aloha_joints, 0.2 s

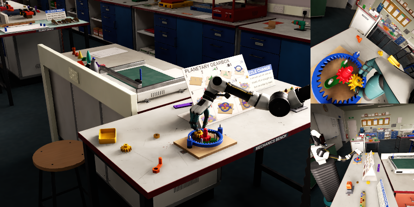R joints 51 5 61 37 -86 -47, 648 -171 70, 1 9 -100, 64 77 8, 34, tips 15 22 124, 24 72 125, 7 71 125, -10 41 66, -21 39 60. Torso joints 420. Base. Camera 392 1475 885, 26 -89 -38, -96 -27 -3
[0.887, 0.083, 1.059, 0.639, -1.494, -0.816, 0.36, 0.015, 0.022, 0.124, 0.024, 0.072, 0.125, 0.007, 0.071, 0.125, -0.010, 0.041, 0.066, -0.021, 0.039, 0.060, 0.420, 0.000, 0.000, 0.000]

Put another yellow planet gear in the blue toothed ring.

[0.882, 0.104, 1.189, 0.649, -1.559, -0.732, 0.36, 0.015, 0.022, 0.124, 0.024, 0.072, 0.125, 0.007, 0.071, 0.125, -0.010, 0.041, 0.066, -0.021, 0.039, 0.060, 0.420, 0.000, 0.000, 0.000]
